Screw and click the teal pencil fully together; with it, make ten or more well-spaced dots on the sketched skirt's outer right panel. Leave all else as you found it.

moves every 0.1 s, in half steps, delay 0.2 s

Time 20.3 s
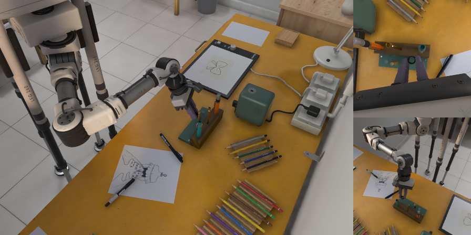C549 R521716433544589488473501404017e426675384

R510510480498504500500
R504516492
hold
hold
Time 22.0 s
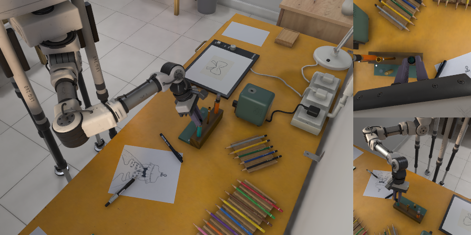C549 R524719426543589485468500405017e426677383

R500518500
R500522500502500502500
R500528500
R502502500500500502500
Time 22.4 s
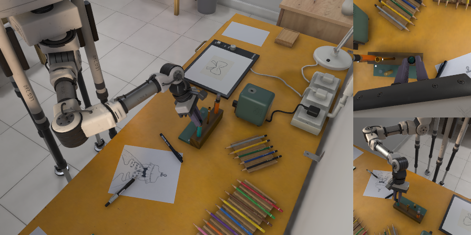C549 R524719426544588485468500405017e425677383

hold
hold
R498502500
hold
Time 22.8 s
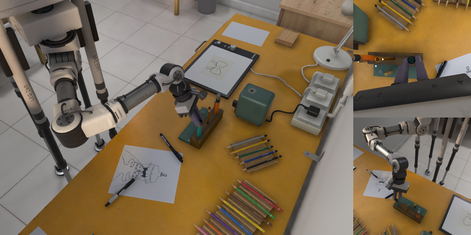C549 R525719426544588485468500405017e425677383

hold
R500498500502500502500
R498494500
R500496500
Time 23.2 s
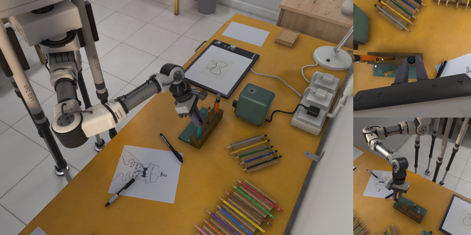C549 R524719426544588485468500405017e425677383

R500502500
hold
hold
hold
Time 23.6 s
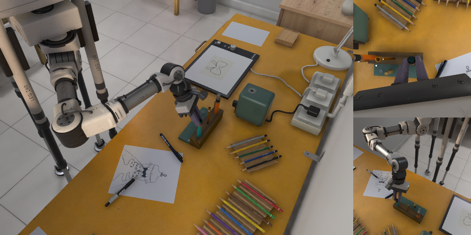C549 R524719426543589486468500405017e425677383

R500500500500500500510
hold
hold
hold
R500498500
